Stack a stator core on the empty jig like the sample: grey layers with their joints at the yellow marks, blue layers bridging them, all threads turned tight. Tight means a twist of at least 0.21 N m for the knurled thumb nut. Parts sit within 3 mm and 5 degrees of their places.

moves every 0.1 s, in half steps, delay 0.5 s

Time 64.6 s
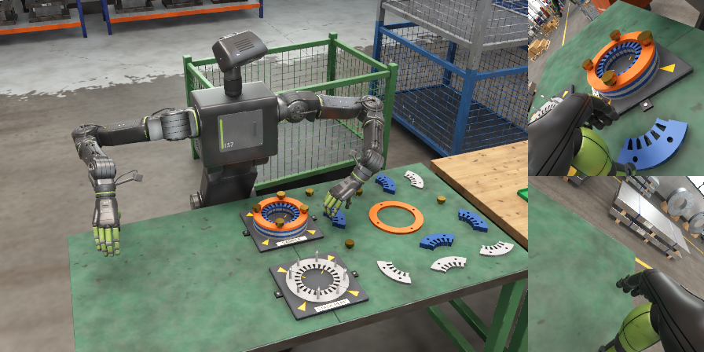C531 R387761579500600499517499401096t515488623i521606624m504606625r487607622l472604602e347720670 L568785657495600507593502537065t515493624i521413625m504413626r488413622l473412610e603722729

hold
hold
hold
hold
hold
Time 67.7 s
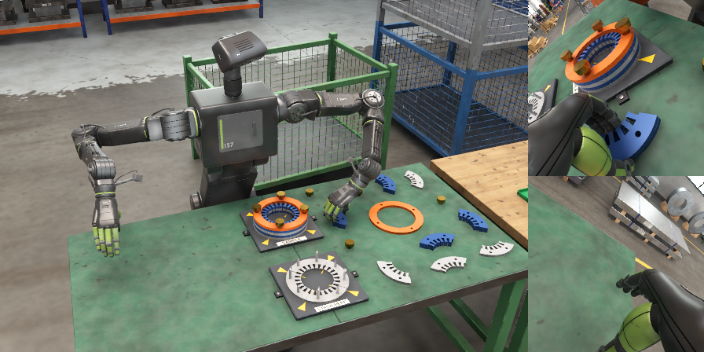C531 R387761579500600500517500401096t515488623i521606624m504606625r487607622l472604602e347720670 L568797664494599509592502538044t516485624i521426625m504426625r488422621l472427609e604716730

L479470402500474500500
L477472392498472499500
L475472391498470499500
L474472393498470499500
L475474394498472499500
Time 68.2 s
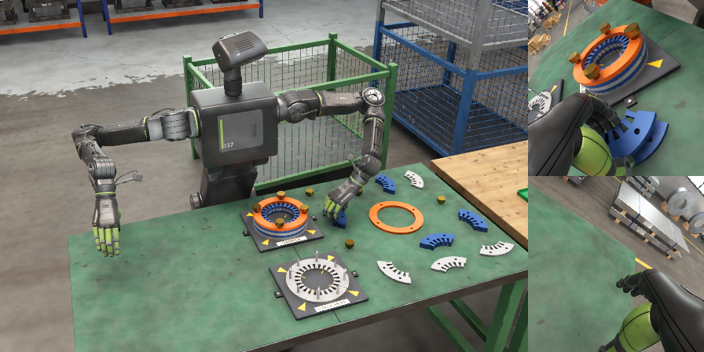C531 R387761579500600500517499401096t515488623i521606624m504606625r487607622l472604602e347720670 L566791657494599509590502544043t516484624i521426625m504427625r487422622l472430609e603724729

L474474396498472499500
L476472397497472500500t499476495
L477472398497472500500
L477474401498472499500
L478476409498474499500
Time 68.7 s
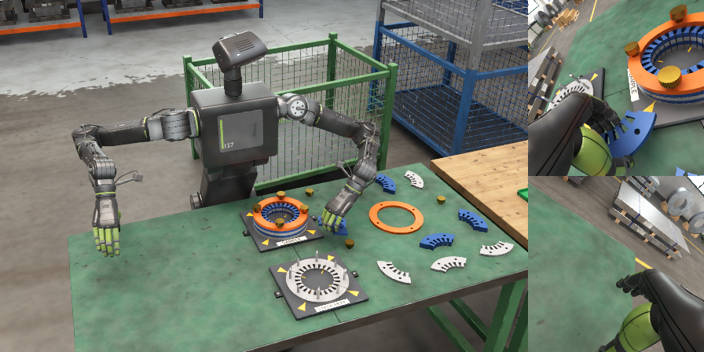C531 R387761578500600500517500401096t515488623i521606624m504606625r487607622l472604602e347720670 L560784628493600507575501566043t516484624i521426625m504427625r487422621l472430609e598746708

L484488433497480500500
L492500461497488500500
L497502485497494500500
hold
hold
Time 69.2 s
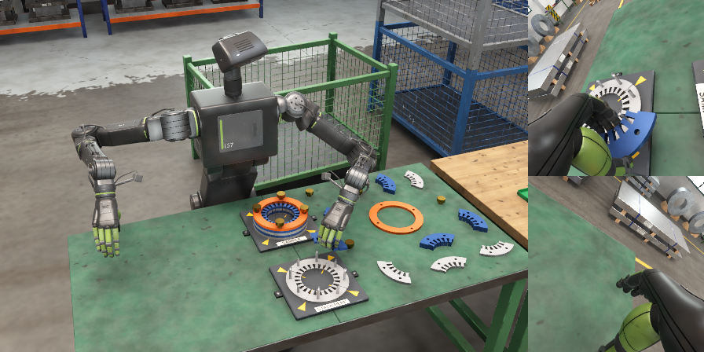C531 R387761578500600500517500401096t515488623i521606624m504606625r487607622l472604602e347720670 L554779600492600505555500584043t516484624i521426625m504427625r487422621l472430609e590751683

hold
hold
hold
L502496504
hold
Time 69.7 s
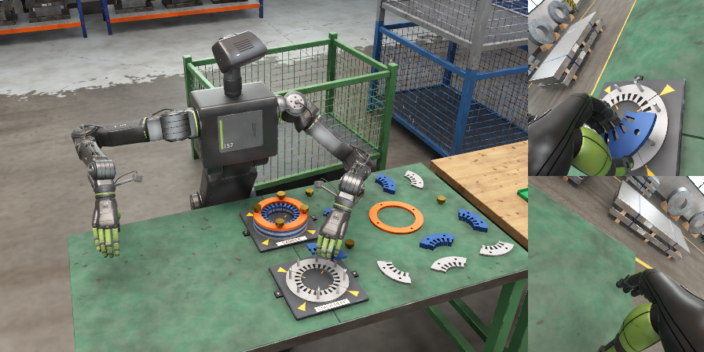C531 R387761578500600500517500401096t515488623i521606624m504606625r487607622l472604602e347720670 L552779591491600503547501588043t516484624i521426625m504427625r487422621l472430609e588752679

L502494504
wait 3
L500506503500498500500
L499512504500498503500
L499508504500498503500
hold
hold
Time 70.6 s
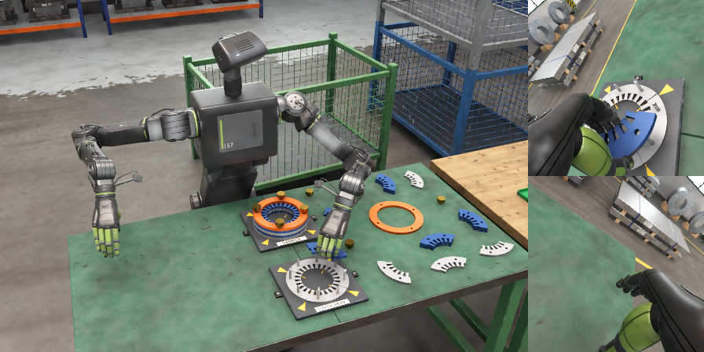C531 R387761578500600500517500401096t515488623i521606624m504606625r487607622l472604602e347720670 L552779592491600503547501588043t516484624i521426625m504427625r487422621l472430609e588752679

hold
L502500501
L502502501
L500506503
L500506503
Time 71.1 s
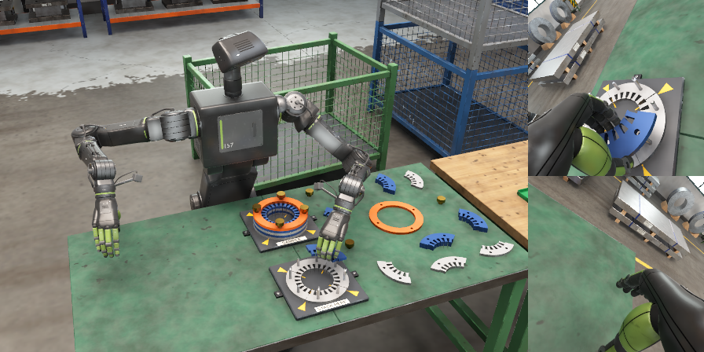C531 R387761578500600500517500401096t515488623i521606624m504606625r487607622l472604602e347720670 L552781592490599503546502589043t516484624i521426625m504427625r487422621l472430609e587753680

L500506503
L502506501
L502508501
L500508503t499476495i499513497m501507498
L500506503
L500506503
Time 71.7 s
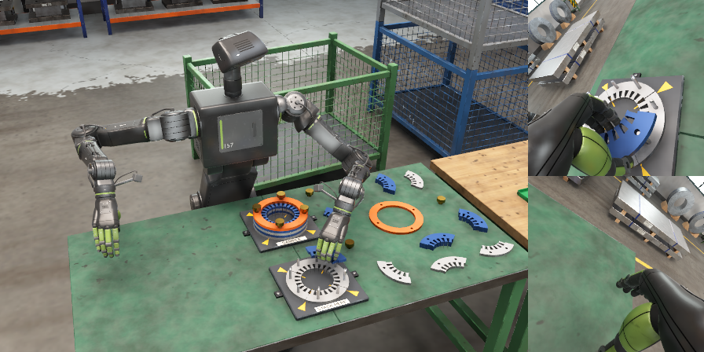C531 R387761578500600500517500401096t515488623i521606624m504606625r487607622l472604602e347720670 L552783592490599503546502589043t516484624i521426625m504427625r487422621l472430609e587754680

L502506504
L503506503
L502506501
L500506503
L502506501
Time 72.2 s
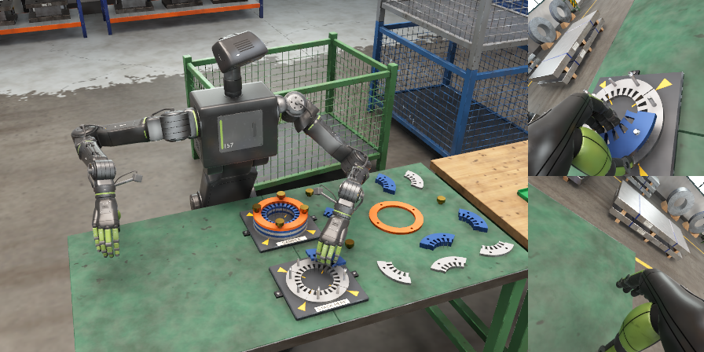C531 R387761578500600500517500401096t515488623i521606624m504606625r487607622l472604602e347720670 L551786592490599503546502589043t515484624i520426625m504427625r487422621l472430609e586755681

L502506501
L500508503
L502508504
L502506504
L502506501
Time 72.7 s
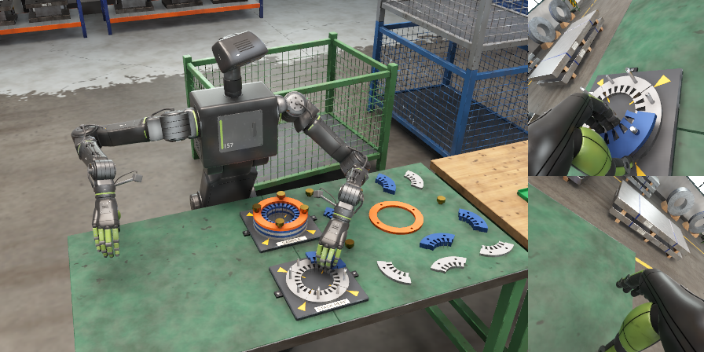C531 R387761578500600500517500401096t515488623i521606624m504606625r487607622l472604602e347720670 L551789592490599503546502589043t515484624i520426625m504427625r487422621l472430609e586756681

L502506501
L500506503
hold
hold
hold
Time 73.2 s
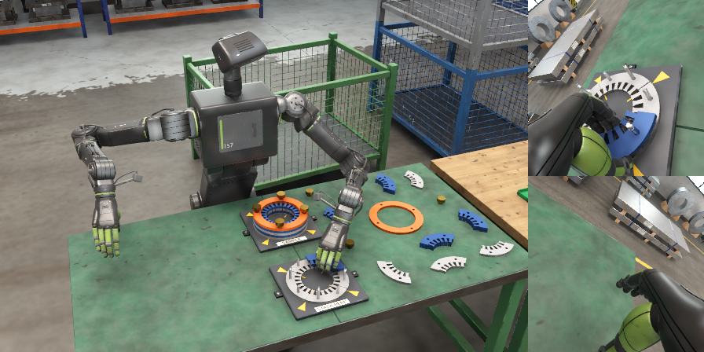C531 R387761578500600500517500401096t515488623i521606624m504606625r487607622l472604602e347720670 L552792592490599504546501589043t515484624i520426625m504427625r487422621l472430609e585757682

L502498501t500488498i500507499m500504499r500502500
Lt500499500i500501500m500501500r500501500
Lt500502500i500498500m500498500r500498500l500498500
Lt500503500i500496500m500495500r500495500l500495500
L502498504t500509500i500489500m500487500r500490500l500484500
Lt500509500i500489500l501486500
Lt500504500i501493500r500496500l501491500
hold
Ll500498500
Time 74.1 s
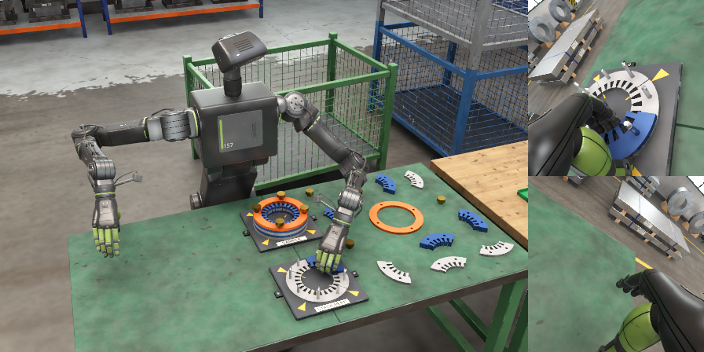C531 R387761578500600500517500401096t515488623i521606624m504606625r487607622l472604602e347720670 L551794591490599503546502589047t515487624i520424625m504425625r487421621l472429609e585758682

L502496501t500499500l500497499
L503482503
L509458505500498500500
L529448512500494500500
L561456524500486500500
L587472533500482500500
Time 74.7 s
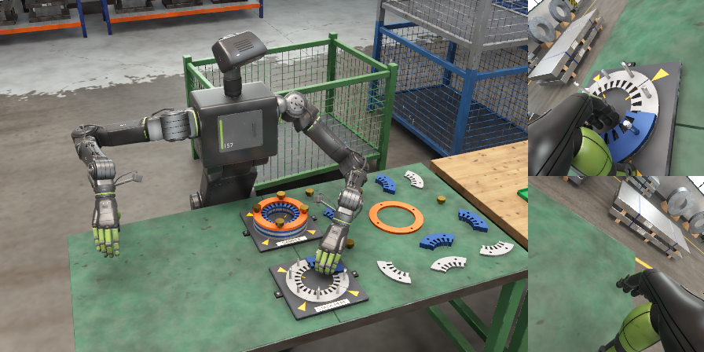C531 R387761578500600500517500401096t515488623i521606624m504606625r487607622l472604602e347720670 L552794592490599503546502589066t515494624i521413625m504413625r487412622l473412610e585757682

L600488537500478500500
L602498538500478500500
L602502538500478500500
L603502537501478498500
L602500535501478498500
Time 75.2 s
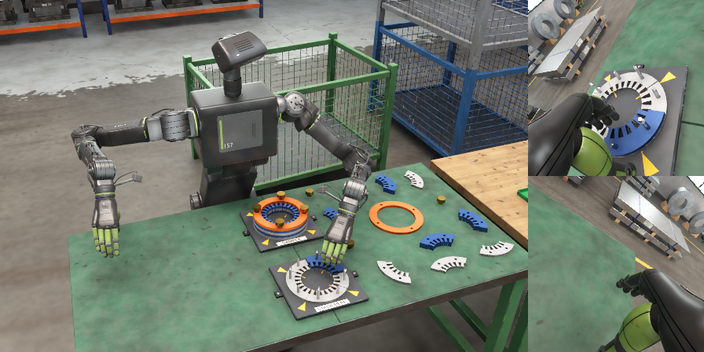C531 R387761578500600500517500401096t515488623i521606624m504606625r487607622l472604602e347720670 L561784595490600503539501592065t515493624i521413625m504413625r487412622l473410609e591752688

L602500538500478500500
L602502538500478500500
L602502538498476499500
L600502537501476498500
L600500537501478498500
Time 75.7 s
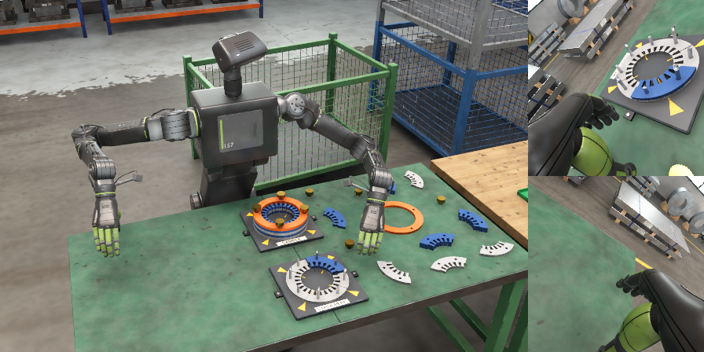C531 R387761578500600500517500401096t515488623i521606624m504606625r487607622l472604602e347720670 L586783604490600501521501598065t515493624i521413625m504413625r487412622l473410609e597747700

L600500537500478500500
L600502537500478500500
L600500537501478498500
L599502535500478497500
L593504533498480499500
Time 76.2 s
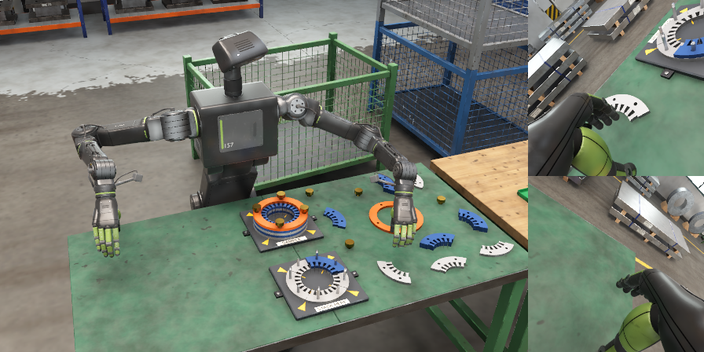C531 R387761578500600500517500401096t515488623i521606624m504606625r487607622l472604602e347720670 L617784615491600499497501600065t515493624i521413625m504413625r487412622l473410609e601741710

L571512528500484500500
L541526514501490498500
L516526506501496498500
L503514503
hold
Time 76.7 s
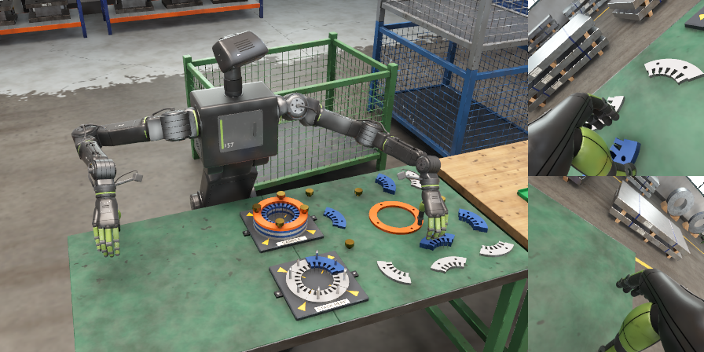C531 R387761578500600500517500401096t515488623i521606624m504606625r487607622l472604602e347720670 L645785624491600497476501597065t515493624i521413625m504413625r487412622l473410609e602738709

hold
hold
hold
hold
L498496499
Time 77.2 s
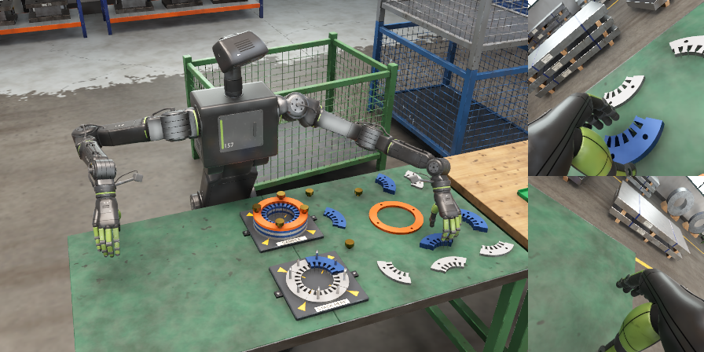C531 R387761578500600500517500401096t515488623i521606624m504606625r487607622l472604602e347720670 L654790627491600496470501595065t515493624i521413625m504413625r487412622l473410609e601740706

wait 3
Le503490505
Le511474509
Le511470509
Le509472508
Le509474505
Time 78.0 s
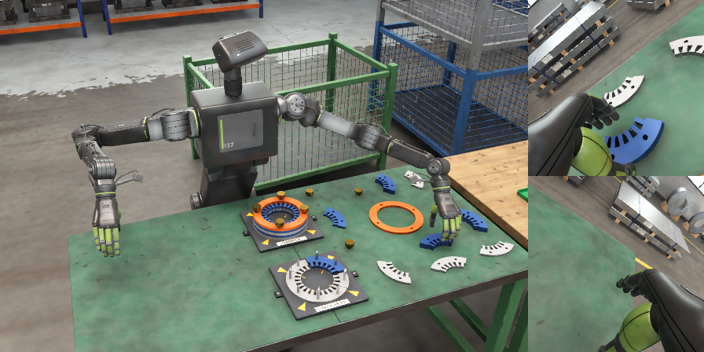C531 R387761578500600500517500401096t515488623i521606624m504606625r487607622l472604602e347720670 L653789627492600496470501596065t515493624i521413625m504413625r487412622l473410609e601740706

Le509472505
L502496501e507472504
L502496501498500499500e507476501
Le505474504
Le506476500
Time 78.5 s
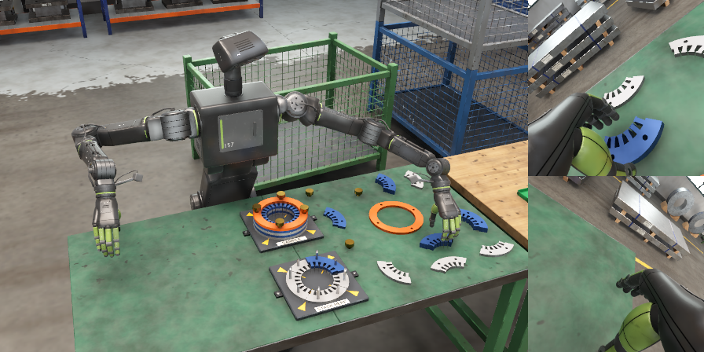C531 R387761578500600500517500401096t515488623i521606624m504606625r487607622l472604602e347720670 L653789627492600497470501596065t515493624i521413625m504413625r487412622l473410609e604733708

Le504478498
L500496500
Le504482495
Le505476494
hold
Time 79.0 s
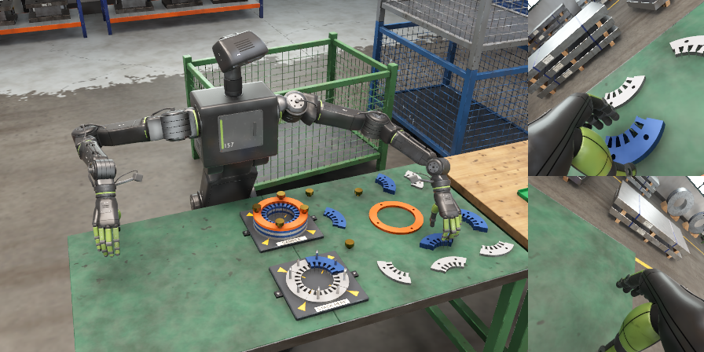C531 R387761578500600500517500401096t515488623i521606624m504606625r487607622l472604602e347720670 L653789627492600496470501595065t515493624i521413625m504413625r487412622l473410609e606725708

L499496502e503482497
Le503482497
hold
hold
hold
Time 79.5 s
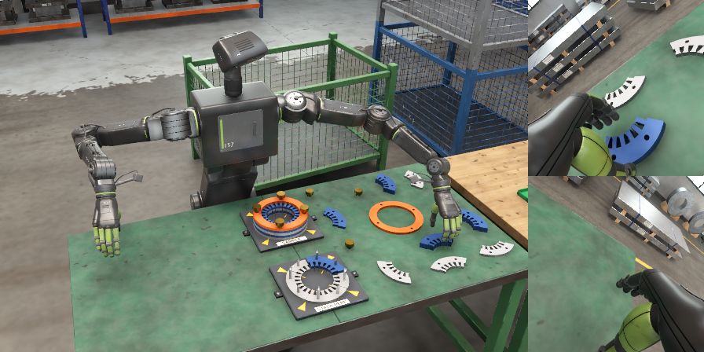C531 R387761578500600500517500401096t515488623i521606624m504606625r487607622l472604602e347720670 L653789627492600496470501595065t515493624i521413625m504413625r487412622l473410609e607721707

L502514501500498500500
L502528501499496502500
L497530500
L497522500
L499514502
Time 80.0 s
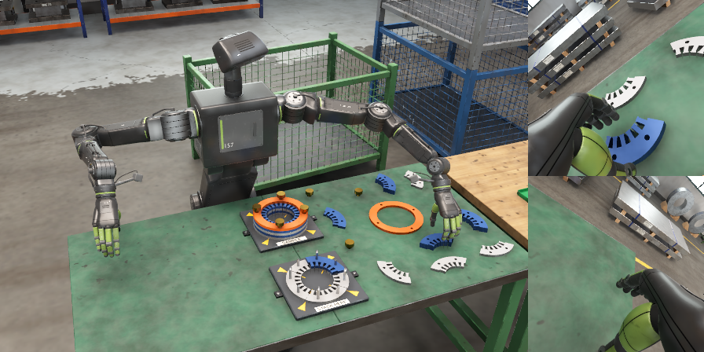C531 R387761578500600500517500401096t515488623i521606624m504606625r487607622l472604602e347720670 L653789627491600496470501595065t515493624i521413625m504413625r487412622l473410609e607718707

L498508499
L497504500
hold
hold
L500498500t500494500i500506500m500506500r500506500l500507501
